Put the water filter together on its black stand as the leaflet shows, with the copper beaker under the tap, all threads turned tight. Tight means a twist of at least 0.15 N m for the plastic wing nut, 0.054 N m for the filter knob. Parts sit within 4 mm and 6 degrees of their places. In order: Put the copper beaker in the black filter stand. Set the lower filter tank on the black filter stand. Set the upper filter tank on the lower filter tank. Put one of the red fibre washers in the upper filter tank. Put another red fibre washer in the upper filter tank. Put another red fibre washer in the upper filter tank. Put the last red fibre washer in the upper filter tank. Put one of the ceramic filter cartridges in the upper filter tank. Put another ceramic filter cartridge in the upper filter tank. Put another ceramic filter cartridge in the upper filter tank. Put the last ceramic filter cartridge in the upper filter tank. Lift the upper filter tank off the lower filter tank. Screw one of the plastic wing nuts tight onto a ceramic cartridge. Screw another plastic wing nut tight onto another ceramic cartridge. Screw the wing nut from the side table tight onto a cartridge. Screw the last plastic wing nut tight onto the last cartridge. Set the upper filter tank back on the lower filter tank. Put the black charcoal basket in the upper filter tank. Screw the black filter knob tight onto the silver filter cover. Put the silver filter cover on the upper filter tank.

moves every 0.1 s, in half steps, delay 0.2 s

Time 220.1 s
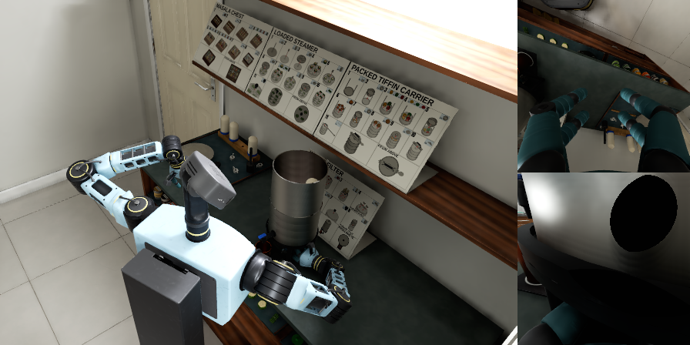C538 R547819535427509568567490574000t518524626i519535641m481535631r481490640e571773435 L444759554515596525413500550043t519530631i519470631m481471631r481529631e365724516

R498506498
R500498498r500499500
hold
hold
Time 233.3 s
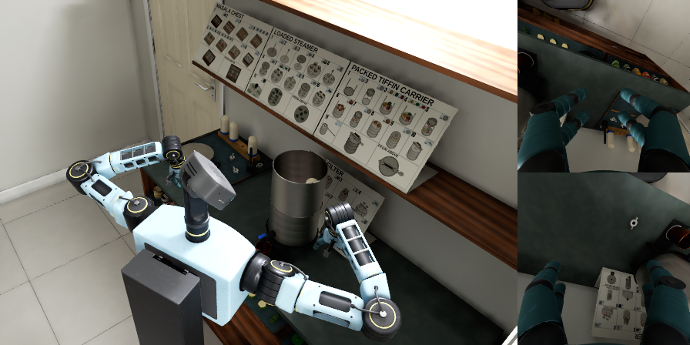C538 R577759477515596525413501550112t518433631i519566631m481566631r481434631e587725391 L444759554515596526413500550043t519530631i519470631m481471631r481529631e365724517

hold
hold
B499504495
B498512486
B498521475
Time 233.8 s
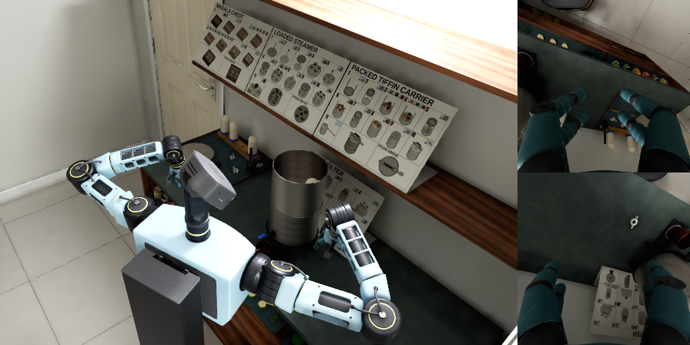C538 R578759477515596526413500549112t518433631i519566631m481566631r481434631e586724390 L444759554515596525413500550043t519530631i519470631m481471631r481529631e365724517

B497529465
B496537456
B495545447
B495552439
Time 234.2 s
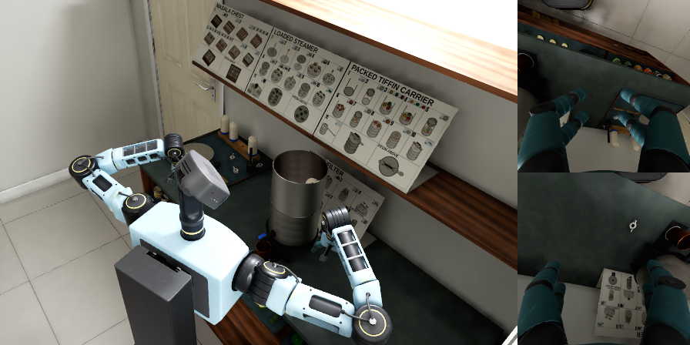C538 R574759472516596525416500554112t518433631i519566631m481566631r481434631e576724386 L445759557516596525417500555043t519530631i519470631m481471631r481529631e363724525

B495558432
B496562426
B496566422
B496569418
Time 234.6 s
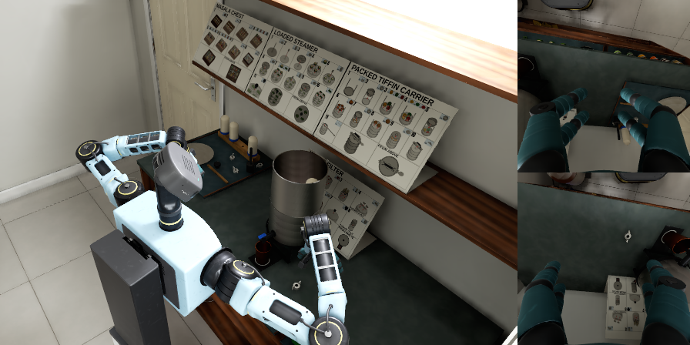C538 R560759462520596522427500568112t518433631i519566631m481566631r481434631e548724376 L447759568520596522427500568043t519530631i519470631m481471631r481529631e362724550

B495571416
B495571415
B495571416
B495569418
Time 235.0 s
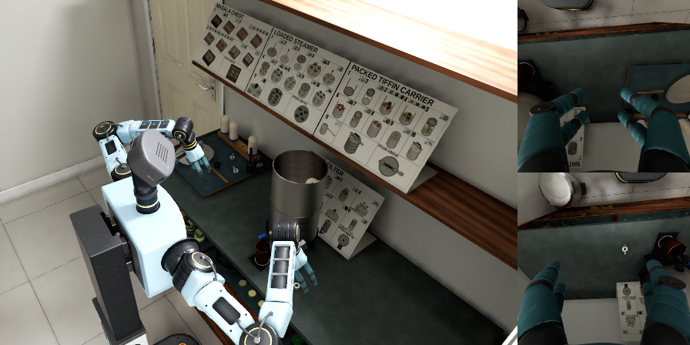C538 R540759452525596516444500583112t518433631i519566631m481566631r481434631e508724372 L454759581524596516445500583043t519530631i519470631m481471631r481529631e368724584

B496566422
B496562426
B496558432
B495552439
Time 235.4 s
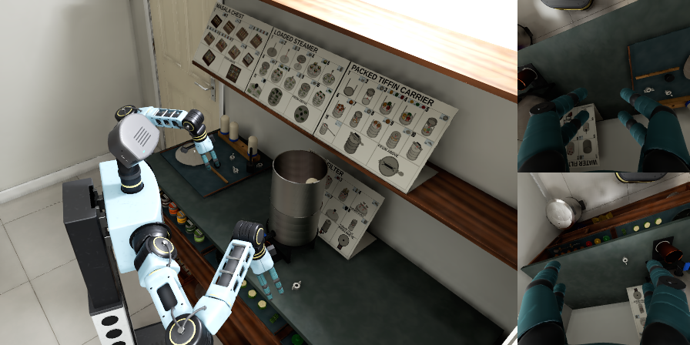C538 R517758448528596510465500594112t518433631i519566631m481566631r481434631e468724376 L464759593528596510466500594043t519530631i519470631m481471631r481529631e380724615

B495545447
B496537455
B497529465
R500502494 B498521475
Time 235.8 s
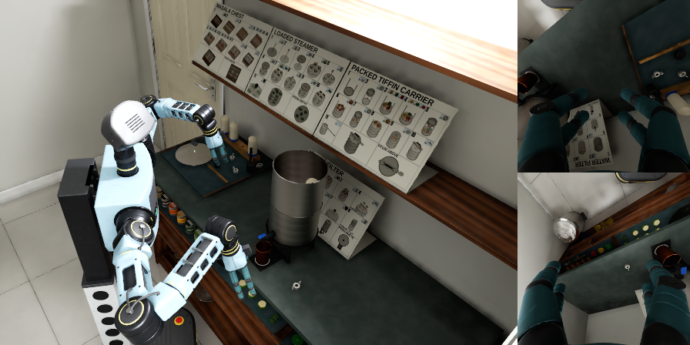C538 R499758448529596505483501598112t518433631i519566631m481566631r481434631e438724386 L474759601529596505483500599043t519530631i519470631m481471631r481529631e395724637

B499512485
hold
hold
hold
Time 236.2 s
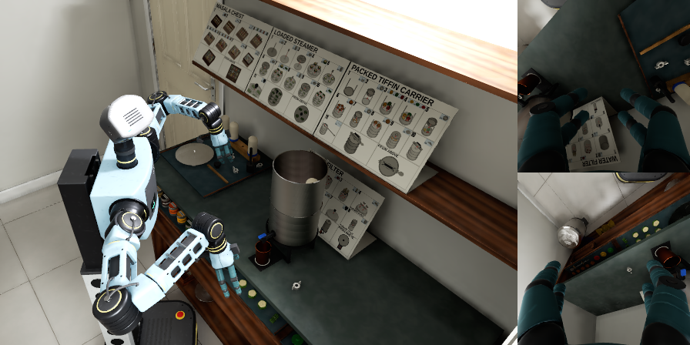C538 R492758449529596502491501600112t518433631i519566631m481566631r481434631e426724392 L478759603529596502491500600043t519530631i519470631m481471631r481529631e403724646

hold
hold
hold
hold
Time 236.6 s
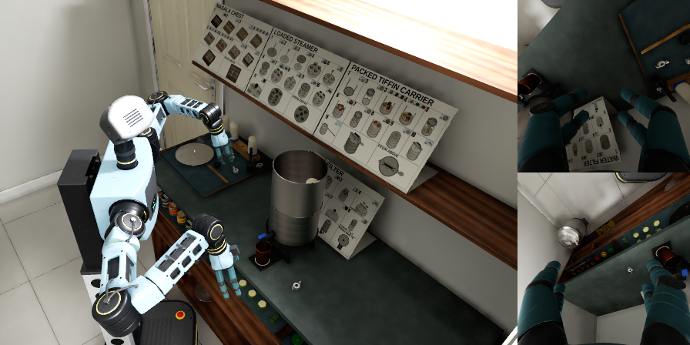C538 R492759448529596503491500600112t518433631i519566631m481566631r481434631e426724392 L479759602529596503491500600043t519530631i519470631m481471631r481529631e403724646

hold
hold
L496504512500498500500
L491510528500494500500
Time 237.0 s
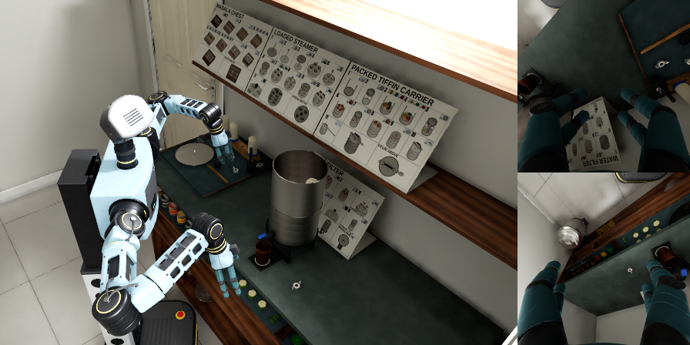C538 R492759448529596502491500600112t518433631i519566631m481566631r481434631e426724392 L479759602529596502491500600043t519530631i519470631m481471631r481529631e403724646

L486520558500490498500
L482530582500486498500
L477538603500482498500
L475542617502478498500
